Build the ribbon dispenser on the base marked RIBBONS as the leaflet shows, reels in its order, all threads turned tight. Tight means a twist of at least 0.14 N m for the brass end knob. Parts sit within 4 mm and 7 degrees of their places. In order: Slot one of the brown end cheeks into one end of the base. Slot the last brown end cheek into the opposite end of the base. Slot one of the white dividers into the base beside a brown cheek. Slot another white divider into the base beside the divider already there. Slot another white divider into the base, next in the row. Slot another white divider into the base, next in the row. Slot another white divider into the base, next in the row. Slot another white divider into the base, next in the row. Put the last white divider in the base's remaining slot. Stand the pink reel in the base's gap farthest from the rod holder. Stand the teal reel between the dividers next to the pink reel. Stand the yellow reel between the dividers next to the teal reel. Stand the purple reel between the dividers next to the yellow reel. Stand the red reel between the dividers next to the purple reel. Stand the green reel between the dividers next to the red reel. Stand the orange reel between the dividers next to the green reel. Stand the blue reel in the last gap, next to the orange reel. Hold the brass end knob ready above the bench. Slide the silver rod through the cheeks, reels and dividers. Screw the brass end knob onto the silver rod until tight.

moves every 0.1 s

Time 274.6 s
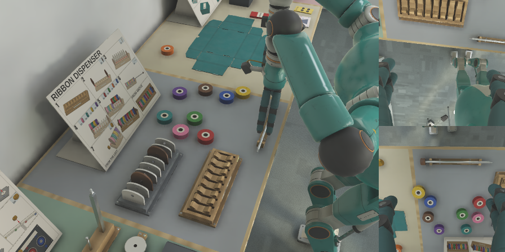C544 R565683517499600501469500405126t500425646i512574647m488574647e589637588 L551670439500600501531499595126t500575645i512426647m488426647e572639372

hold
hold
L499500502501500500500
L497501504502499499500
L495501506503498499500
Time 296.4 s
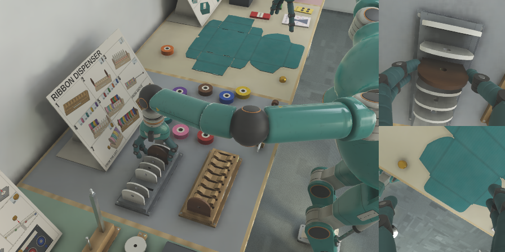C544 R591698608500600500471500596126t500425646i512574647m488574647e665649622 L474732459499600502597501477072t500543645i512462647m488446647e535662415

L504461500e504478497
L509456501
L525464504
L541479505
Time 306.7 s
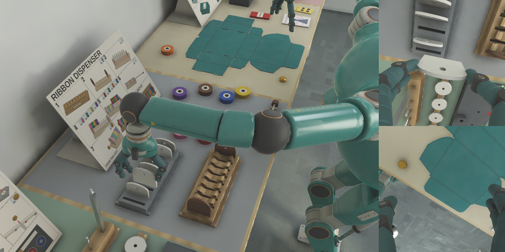C544 R591698608500600500471500596126t500425646i512574647m488574647e665649622 L470708419498600501597502478071t500541645i512461648m488446647e542653400

L543499498500500499500
L550500497
L554500497500500498500
L556502497
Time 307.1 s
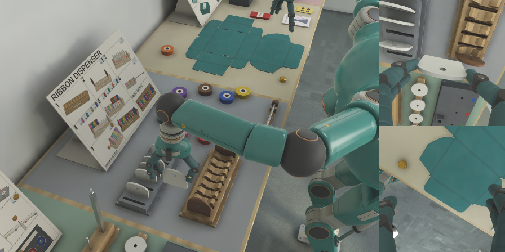C544 R591698608500600500471500596126t500425646i512574647m488574647e665649622 L492708417499600501598501478071t500541645i512461648m488446647e556650382

L554506497500500498500
L541519498499500497500
L524533499499501495500
L510538500499501495500e496503502
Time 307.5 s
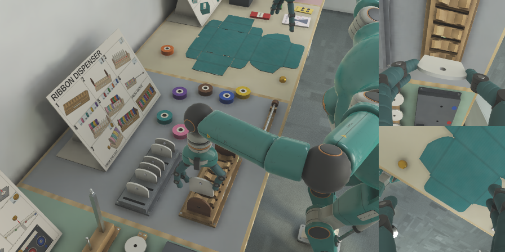C544 R591698608500600500471500596126t500425646i512574647m488574647e665649622 L507718416503600499597497477071t500541645i512461648m488446647e565651372

L503532501499500496500
L500518501
L500507500500500499500
hold
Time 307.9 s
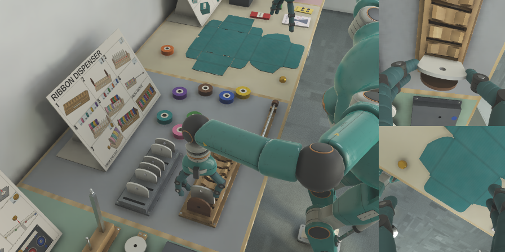C544 R591698608500600500471500596126t500425646i512574647m488574647e665649622 L508725417506600498597494478071t500541645i512461648m488446647e563652374

hold
L500505500
L500509499500499501500
L501509499
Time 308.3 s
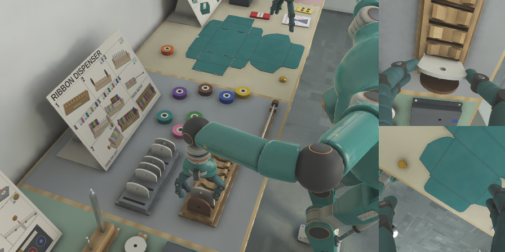C544 R591698608500600500471500596126t500425646i512574647m488574647e665649622 L508727417505600499597495478071t500541645i512461648m488446647e563652374

L501507500
L500506500
L499505500
L499503500
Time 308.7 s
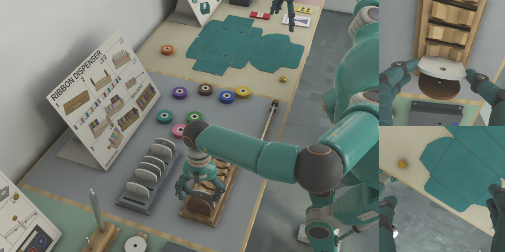C544 R591698608500600500471500596126t500425646i512574647m488574647e665649622 L508730417505600499597495478071t500541645i512461648m488446647e562653374

L499502501501500501500
L500502500501500503500
L501503499501500504500
L502504499502500505500
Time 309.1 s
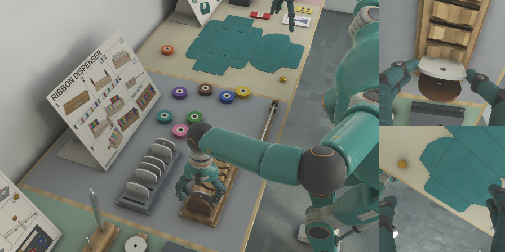C544 R591698608500600500471500596126t500425646i512574647m488574647e665649622 L508731417501600500598499478071t500542645i512461648m488446647e564653373

L503505500502500504500
L502506499501500503500
L501506500
L500504500
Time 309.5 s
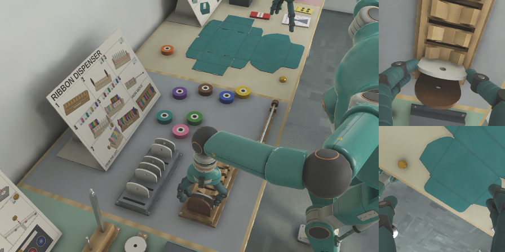C544 R591698608500600500471500596126t500425646i512574647m488574647e665649622 L508733416497600501598503478071t500541645i512461648m488446647e566653371

hold
hold
Lt500511500i500490500
Lt500520499i500479499
Lt500525497i500477498
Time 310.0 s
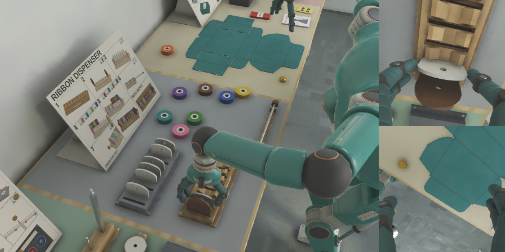C544 R591698608500600500471500596126t500425646i512574647m488574647e665649622 L508733416497600501598503478083t500550646i512454648m488446647e566653371

Lt500514499
Lt500499500i500498499
Lt500491501i500505500
Lt500491501
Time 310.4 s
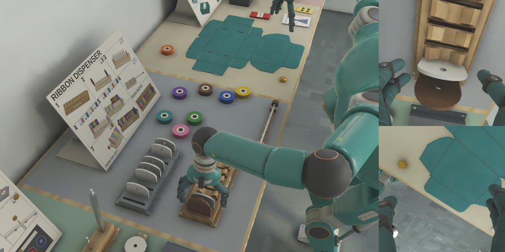C544 R591698608500600500471500596126t500425646i512574647m488574647e665649622 L508733416497600501598503478098t500559645i512441646m488446647e566653371

Li500504501
hold
hold
L500488500i500501500
L497475500
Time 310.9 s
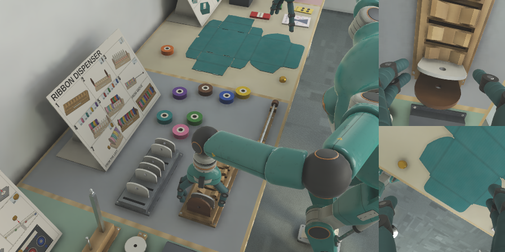C544 R591698608500600500471500596126t500425646i512574647m488574647e665649622 L508733416497600501598503478091t500554645i512445647m488446647e566653371

L484469503
L470471506500500499500
L457481509
L450493511e466500533
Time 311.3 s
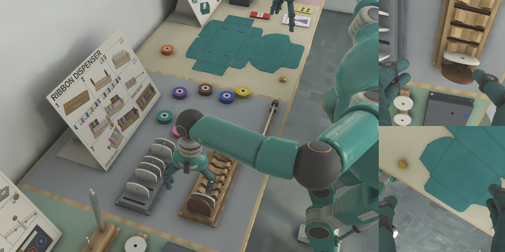C544 R591698608500600500471500596126t500425646i512574647m488574647e665649622 L497720419498600502598502478091t500554645i512446647m488446647e559652377

L447499511
L447498511
L451500510500500500500
L455500509
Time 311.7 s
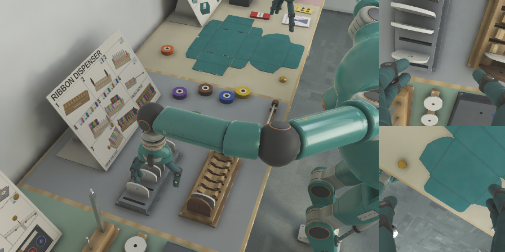C544 R591698608500600500471500596126t500425646i512574647m488574647e665649622 L474719423499600502598501478091t500554645i512446647m488446647e544655395

L462500507
L469499505
L480500503
hold
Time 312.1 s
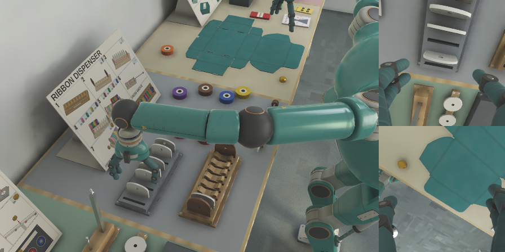C544 R591698608500600500471500596126t500425646i512574647m488574647e665649622 L461719426499600503598501478091t500554645i512446647m488446647e536661413

hold
hold
hold
L499509501499501500500
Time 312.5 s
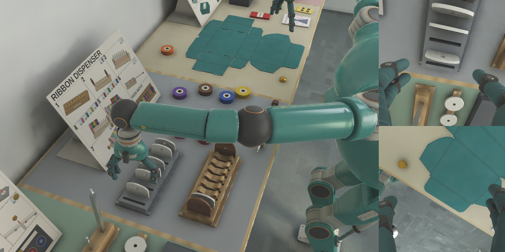C544 R591698608500600500471500596126t500425646i512574647m488574647e665649622 L461719426499600502598502478091t500554645i512446647m488446647e536661413

L499518501
L500525500
L500526500499500500500
L500523500e499508501
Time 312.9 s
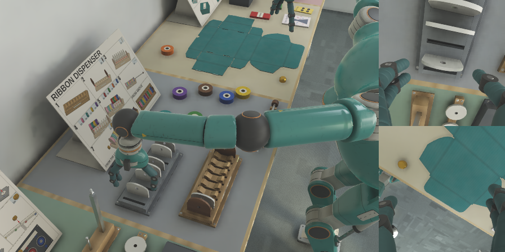C544 R591698608500600500471500596126t500425646i512574647m488574647e665649622 L461729426499600501597501477091t500554645i512446647m488446647e535666413

L500517500e499503502
L500509500e501503499
Le500502499
hold
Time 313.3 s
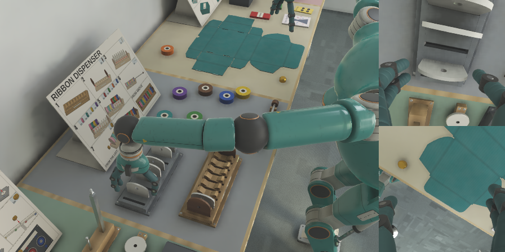C544 R591698608500600500471500596126t500425646i512574647m488574647e665649622 L461733426499600501597501477091t500554645i512446647m488446647e535667414

hold
Lt500492501i500510500
Lt500488501i500518500
Lt500490500
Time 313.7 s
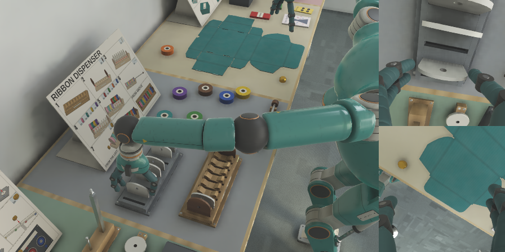C544 R591698608500600500471500596126t500425646i512574647m488574647e665650622 L461733426499600501597501477077t500546646i512457647m488446647e535667414

hold
Lt500497499i500505499
Lt500493498i500508499
Lt500490497i500511498
Lt500488497i500513498
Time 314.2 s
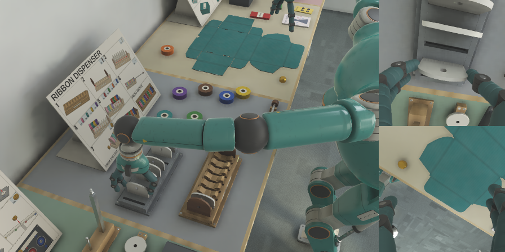C544 R591698608500600500471500596126t500425646i512574647m488574647e665650622 L461733426499600501597501477072t500543645i512461647m488446647e535667414

Lt500487499i500516498
Li500519497
Lt500488502i500521497
hold
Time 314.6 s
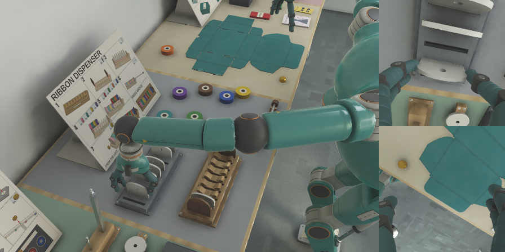C544 R591698608500600500471500596126t500425646i512574647m488574647e665650622 L461733426499600501597501477071t500542645i512461647m488446647e535667414

L500498500
L500487500
L500473500
L501457500
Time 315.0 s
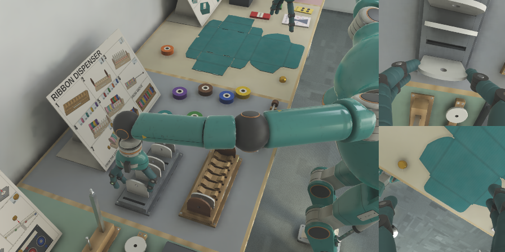C544 R591698608500600500471500596126t500425646i512574647m488574647e665650622 L461727426499600501597501477072t500543647i512462647m488446647e535664413

L504451500
L514459499
L526473498e518473466
L536482498
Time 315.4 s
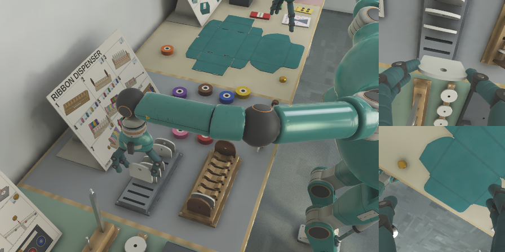C544 R591698608500600500471500596126t500425646i512574647m488574647e665649622 L467710426498600500597502477072t500543647i512462647m488446647e540654405

L546491498
L552498497501500499500
L555500497501500498500
L557501497
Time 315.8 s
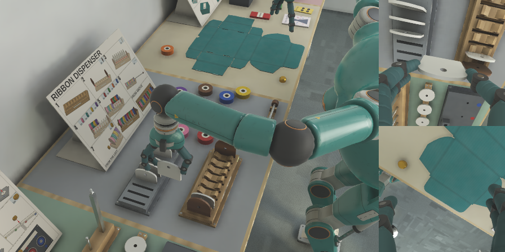C544 R591698608500600500471500596126t500425646i512574647m488574647e665649622 L488708425499600500597501477072t500543647i512462647m488446647e553648385

L557503498500500498500
L550510498500499497500
L534525499500500496500
L517537499499500495500
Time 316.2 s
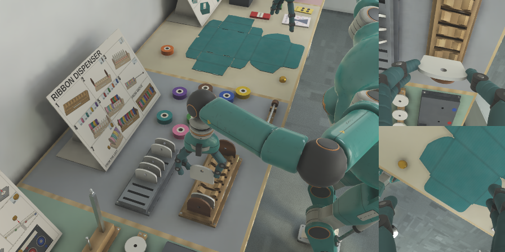C544 R591698608500600500471500596126t500425646i512574647m488574647e665649622 L509713424501600500597499477072t500543647i512462647m488446647e563649374

L506536500499500495500e494503504
L501527501499500497500
L500513501
hold
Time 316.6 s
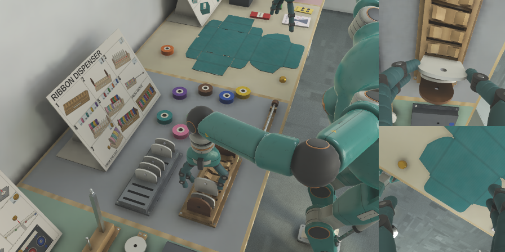C544 R591698608500600500471500596126t500425646i512574647m488574647e665649622 L510725424506600498597494478072t500543647i512462647m488446647e561651376

hold
L499504500499500499500
L499508501497500498500
L499509501
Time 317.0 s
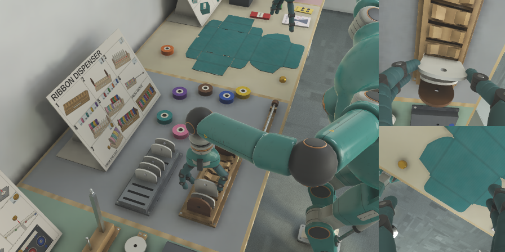C544 R591698608500600500471500596126t500425646i512574647m488574647e665649622 L510727424507600496597492478072t500543647i512462647m488446647e560651377

L499507500499500499500
L500505499
L500505500
L499504501
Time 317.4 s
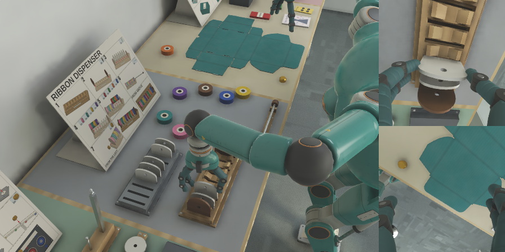C544 R591698608500600500471500596126t500425646i512574647m488574647e665649622 L510729424508600495597491478072t500543647i512462647m488446647e558652378

L499502501500500501500
L500502500501500503500
L502503499502500504500
L502504499502500505500
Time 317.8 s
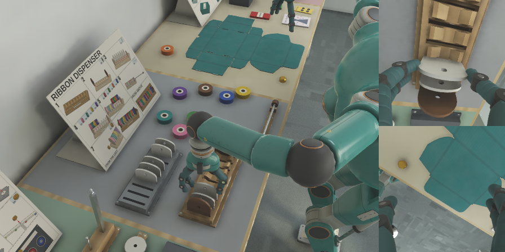C544 R591698608500600500471500596126t500425646i512574647m488574647e665649622 L510730424505600497597495478072t500543647i512462647m488446647e560652377

L502505499502500504500
L502506499501500502500
L501506500
hold
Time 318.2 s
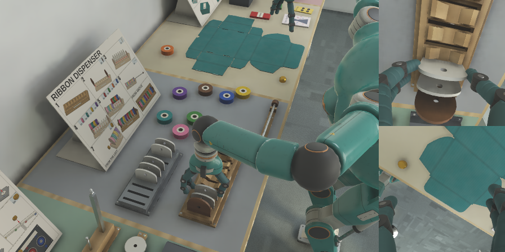C544 R591698608500600500471500596126t500425646i512574647m488574647e665649622 L511733424501600498597499478072t500543647i512462647m488446647e561652375

L500501500
hold
hold
Lt500519499i500482500
Lt500527496i500478499
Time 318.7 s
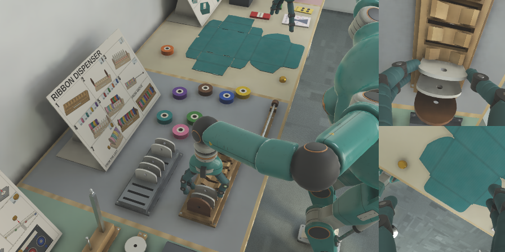C544 R591698608500600500471500596126t500425646i512574647m488574647e665649622 L511733424501600498597499478074t500545647i512461647m488446647e561652375

Lt500529494i500477498
Lt500509497i500487498
Lt500493501i500499500
Lt500486503i500505501
